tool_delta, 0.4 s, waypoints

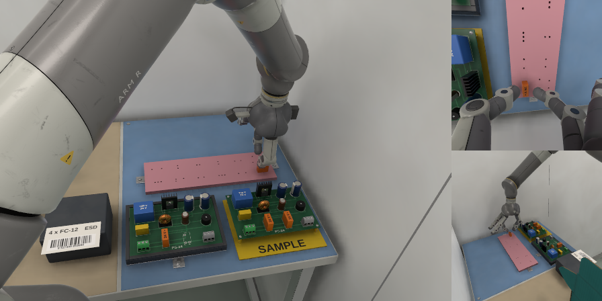R 121 558 687, -3 99 13, -15 -13 98, 22, tips 0 -24 176, 30 119 162, 0 21 178, -30 122 159. Base. Camera 633, 4 63 78, 100 -6 0

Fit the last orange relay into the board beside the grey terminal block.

R496502508499501493501t500500500i500502497m500501500r500502497 B500500500
